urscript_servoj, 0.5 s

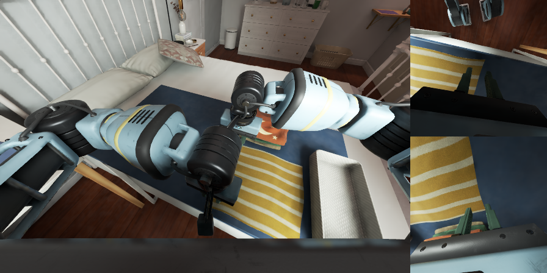R joints 114 29 -84 104 -99 96 -81, 500 -109 840, 4 -4 -100, 43 90 -2, 30. L joints 112 10 -86 122 -97 96 -93, 319 -18 840, -1 -1 -100, 41 91 -1, 30. Torso joints 338. Base. Head 0 52. Camera 212 0 1232, 62 0 -78, 0 -100 0
servoj([1.9870, 0.5027, -1.4628, 1.8069, -1.7296, 1.6710, -1.4107]) # right
rq_move(185) # right
servoj([1.9597, 0.1713, -1.5092, 2.1286, -1.6883, 1.6730, -1.6185]) # left
rq_move(185) # left
set_torso([0.338])
set_base([0.000, 0.000, 0.0000])
set_head([0.0003, 0.8993])

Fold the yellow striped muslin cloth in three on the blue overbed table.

servoj([1.9735, 0.5002, -1.4713, 1.8022, -1.7445, 1.6583, -1.4118]) # right
servoj([1.9463, 0.1686, -1.5264, 2.1257, -1.7096, 1.6629, -1.6174]) # left
set_base([0.000, 0.000, -0.0004])
